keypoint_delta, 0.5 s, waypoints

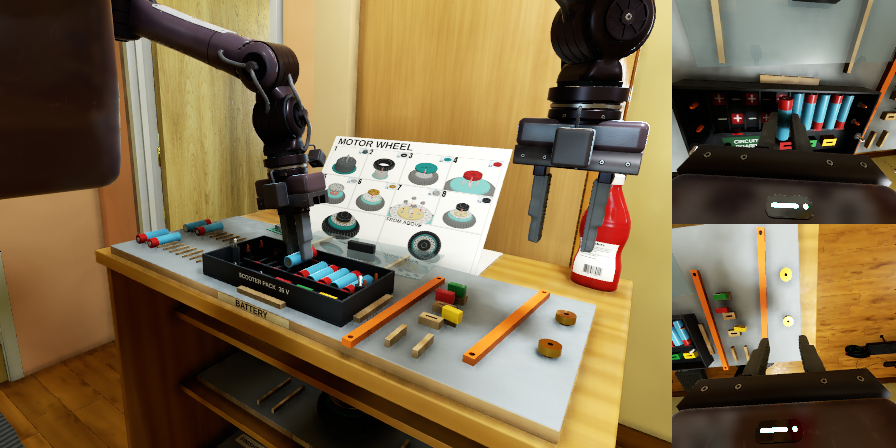R 248 123 436, 0 100 0, 81 0 -59, 40. L -51 221 638, 17 98 -12, 79 -21 -58, 17. Base. Camera 280, 1 26 96, 100 -3 0

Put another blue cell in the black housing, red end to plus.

R500500500 L500513502513496490490503507 B500500500
